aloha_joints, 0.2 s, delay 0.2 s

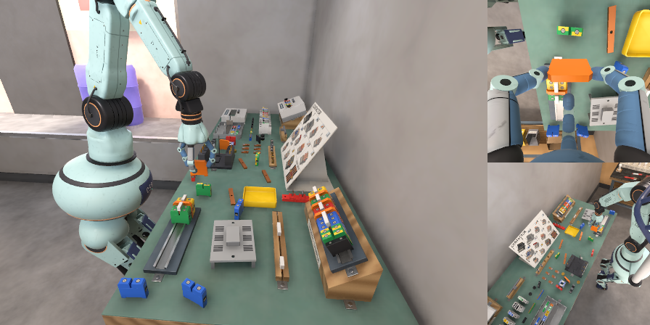R joints 30 3 132 10 39 0, 279 -157 978, 1 4 -100, 79 -61 -1, 52, tips 0 -38 147, 33 22 147, -22 12 143. Torso joints 272. Base. Camera 369 -856 1328, 8 90 -44, 100 -8 1
[0.528, 0.054, 2.303, 0.173, 0.678, -0.004, 0.37, 0.000, -0.038, 0.147, 0.033, 0.022, 0.147, -0.022, 0.012, 0.143, 0.272, 0.000, 0.000, 0.000]

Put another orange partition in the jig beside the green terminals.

[0.813, 0.143, 2.212, 0.208, 0.718, -0.334, 0.29, 0.000, -0.032, 0.145, 0.030, 0.013, 0.145, -0.027, 0.016, 0.146, 0.272, 0.000, 0.000, 0.000]
